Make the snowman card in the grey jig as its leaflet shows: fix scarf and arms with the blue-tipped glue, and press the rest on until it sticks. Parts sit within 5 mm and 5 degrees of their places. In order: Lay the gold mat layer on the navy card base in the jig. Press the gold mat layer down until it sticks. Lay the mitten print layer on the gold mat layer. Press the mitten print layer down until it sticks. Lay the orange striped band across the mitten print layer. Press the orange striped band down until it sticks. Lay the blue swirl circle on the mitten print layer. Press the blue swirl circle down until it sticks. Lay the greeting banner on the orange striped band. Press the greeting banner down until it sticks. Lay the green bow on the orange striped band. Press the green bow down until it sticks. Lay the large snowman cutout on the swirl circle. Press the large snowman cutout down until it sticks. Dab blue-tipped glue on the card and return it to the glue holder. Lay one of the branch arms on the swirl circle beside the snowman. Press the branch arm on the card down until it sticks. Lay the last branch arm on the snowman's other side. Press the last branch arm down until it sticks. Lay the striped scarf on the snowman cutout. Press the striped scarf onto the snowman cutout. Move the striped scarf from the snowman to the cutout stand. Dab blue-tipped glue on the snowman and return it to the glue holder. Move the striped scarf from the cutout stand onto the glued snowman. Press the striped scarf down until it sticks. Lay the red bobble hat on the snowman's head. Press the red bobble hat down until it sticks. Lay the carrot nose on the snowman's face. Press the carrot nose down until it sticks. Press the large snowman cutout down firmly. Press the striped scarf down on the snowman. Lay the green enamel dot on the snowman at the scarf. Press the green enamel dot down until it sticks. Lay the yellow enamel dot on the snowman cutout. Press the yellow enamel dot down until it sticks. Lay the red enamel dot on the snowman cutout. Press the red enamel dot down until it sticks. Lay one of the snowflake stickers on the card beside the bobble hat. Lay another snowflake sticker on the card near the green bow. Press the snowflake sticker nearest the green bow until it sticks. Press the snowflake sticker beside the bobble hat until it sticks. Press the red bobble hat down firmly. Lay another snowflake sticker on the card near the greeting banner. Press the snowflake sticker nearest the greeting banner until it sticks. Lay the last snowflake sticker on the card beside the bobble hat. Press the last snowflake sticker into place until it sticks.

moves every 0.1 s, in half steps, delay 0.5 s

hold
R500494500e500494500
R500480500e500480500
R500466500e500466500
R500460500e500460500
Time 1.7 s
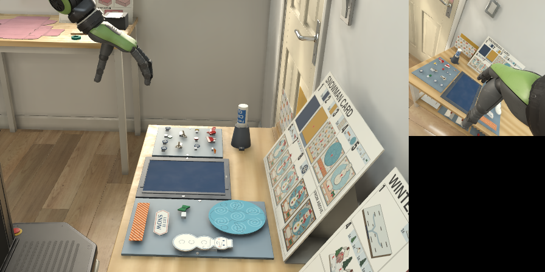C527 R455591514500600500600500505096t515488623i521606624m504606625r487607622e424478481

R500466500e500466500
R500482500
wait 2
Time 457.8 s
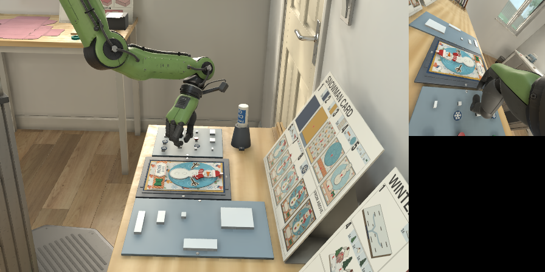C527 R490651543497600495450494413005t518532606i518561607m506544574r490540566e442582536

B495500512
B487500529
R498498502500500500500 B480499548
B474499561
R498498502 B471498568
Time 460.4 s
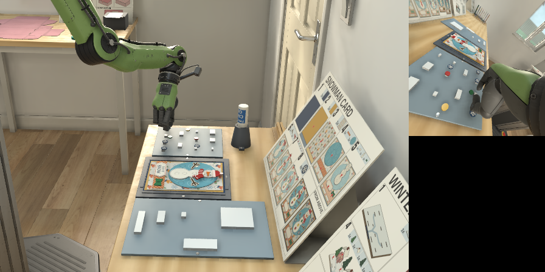C527 R478651568499600494481494402005t518532606i518561607m506544574r490540566e435582547

R500512500
hold
hold
R500500500
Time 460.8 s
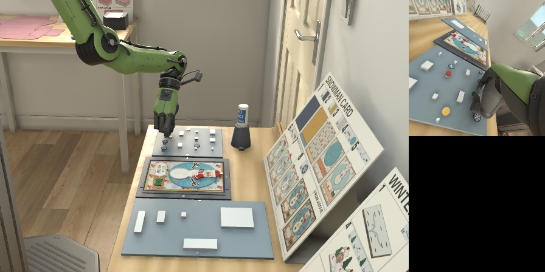C527 R479655565499600494481494402005t518532606i518561607m506544574r490540566e435582547

R500500500499500502500
hold
hold
Rt500504500i500496501
Rt500505500
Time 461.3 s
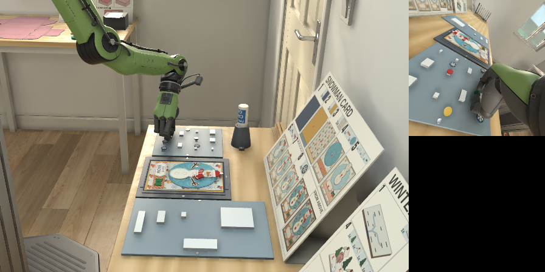C527 R479657565499600495481494402005t518532606i518561607m506544574r490540566e435581548

Ri501495500
Rt500498500i500499499
Rt500500498i500497498m500499499r500500499
Rt500501498m500500497r500500497
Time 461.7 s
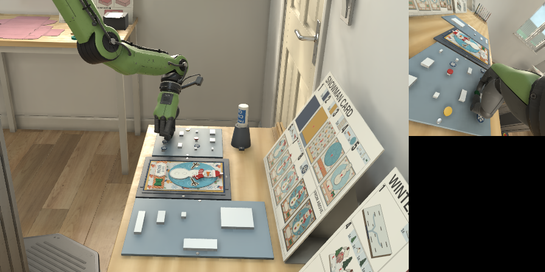C527 R479657565498600494481494402005t518532606i518561607m506544574r490540566e435581548

Ri500496499
R500494500m500500497r500500497
R500488500501498498500t501502499i501496498m500500497r500500497
R500484500t501503499m500500497
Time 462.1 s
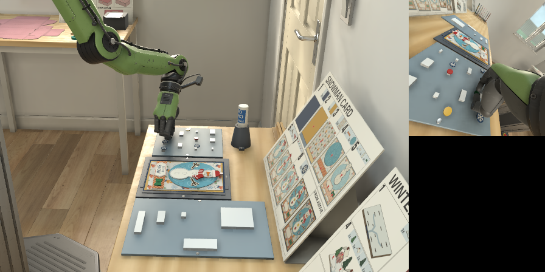C527 R479657565498600494481494402002t518535607i518559608m506544574r490540566e435581548

R498482499t500503499m500500497r500501498
R498476499499500497500i500498499
R500474500499498497500t500503499
R500482500
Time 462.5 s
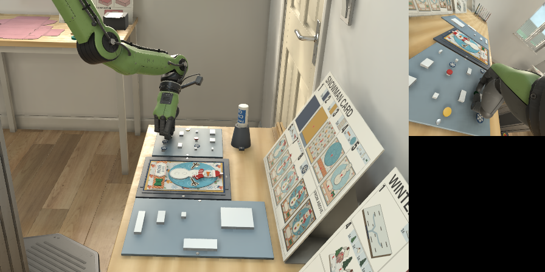C527 R479657565498600494481494402001t517535606i518557608m507544571r490541563e435581548

Rm500500501
hold
hold
B496500500
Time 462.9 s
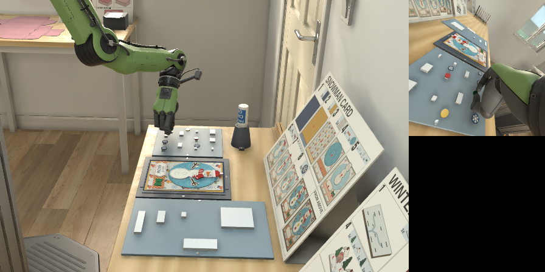C527 R479652565500600494482494402001t518534606i518557608m507544567r490541560e434582545

B484500500
B468500500
B454500501
B446500501
B447500501
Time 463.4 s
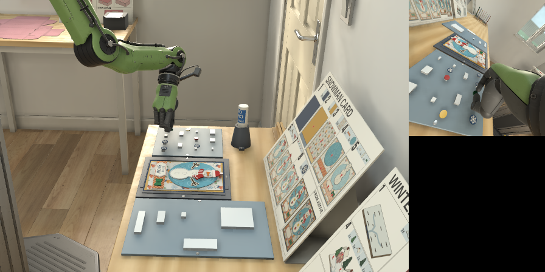C527 R479651565500600494483494402001t518535606i518557608m507544568r490541560e434582544

B454500501
B469500501
B486500501
hold
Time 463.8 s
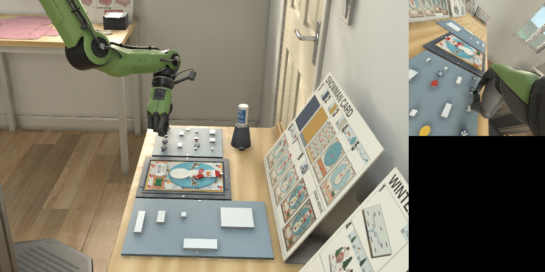C527 R473651556500600494482494402001t518535606i518557608m507544568r490541560e428582534

hold
hold
hold
hold
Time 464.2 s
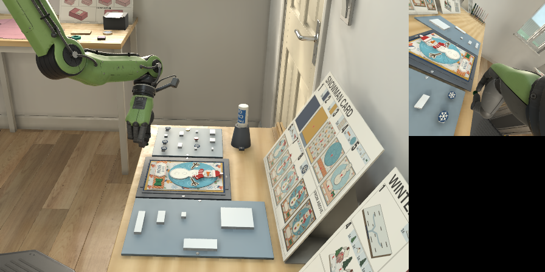C527 R462651539500600494483494402001t518535606i518557608m507544568r490541560e418582518

hold
hold
hold
hold
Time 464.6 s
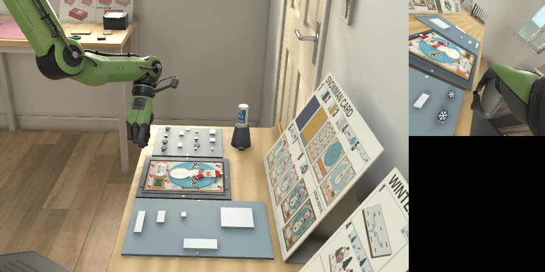C527 R463651540500600494483494402001t518535606i518557608m507544568r490541560e418582518

hold
hold
R519498485501490498500
R539494466504480497500
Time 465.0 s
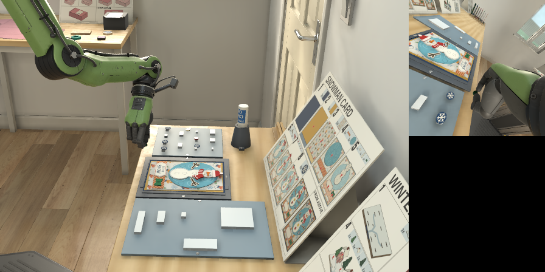C527 R463651539500600494483494402001t518535606i518557608m507544568r490541560e418582518

R556492449504470495500
R563492444503464495500
R565492443502462496500
R565492445499462497500
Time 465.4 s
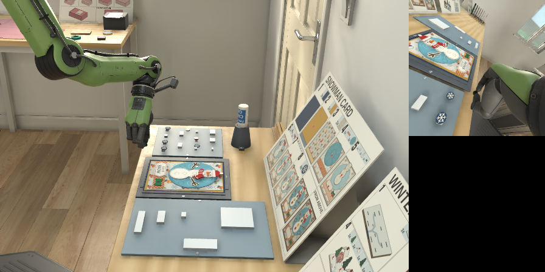C527 R462651539500600494483494402001t518535606i518557608m507544568r490541560e418582518

R565498443496462498500
R566506441496462500500
R566510441496462500500
R563510444495464502500
